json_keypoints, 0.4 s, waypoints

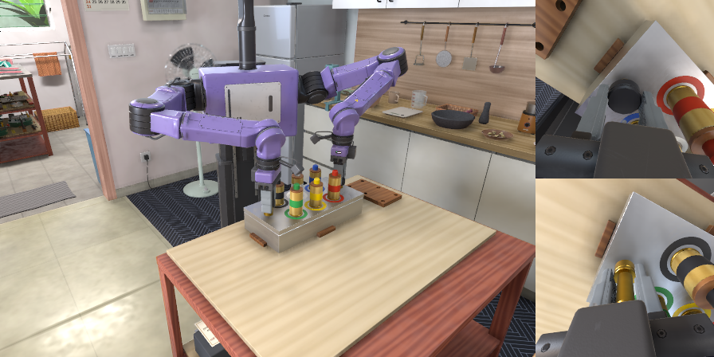R 477 -42 121, 0 0 -100, -85 52 0, 26. L 360 233 123, 0 0 -100, 80 -60 0, 40. Base. Camera 1371 -284 634, -88 24 -42, 26 96 -1
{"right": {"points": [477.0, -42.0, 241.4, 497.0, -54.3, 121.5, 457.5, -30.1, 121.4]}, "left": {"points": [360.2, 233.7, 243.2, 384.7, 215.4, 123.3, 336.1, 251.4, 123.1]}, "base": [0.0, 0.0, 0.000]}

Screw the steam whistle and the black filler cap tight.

{"right": {"points": [477.3, -41.8, 239.3, 477.2, -60.4, 119.4, 477.6, -23.8, 119.3]}, "left": {"points": [361.7, 233.8, 241.9, 360.4, 223.0, 122.0, 362.6, 244.0, 121.9]}}
